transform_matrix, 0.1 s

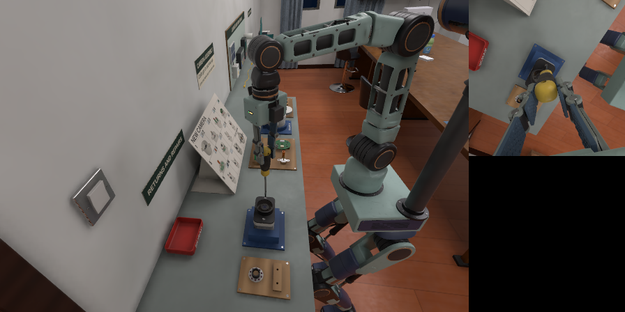R 393 101 303, -1 0 -100, -80 -60 1, 31. Base. Camera 438 657 731, 7 -79 -61, -100 -3 -7
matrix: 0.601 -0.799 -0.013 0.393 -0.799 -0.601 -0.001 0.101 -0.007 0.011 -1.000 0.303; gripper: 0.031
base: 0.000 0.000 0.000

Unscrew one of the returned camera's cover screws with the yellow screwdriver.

matrix: 0.155 -0.988 -0.011 0.394 -0.988 -0.155 0.006 0.102 -0.008 0.010 -1.000 0.304; gripper: 0.000
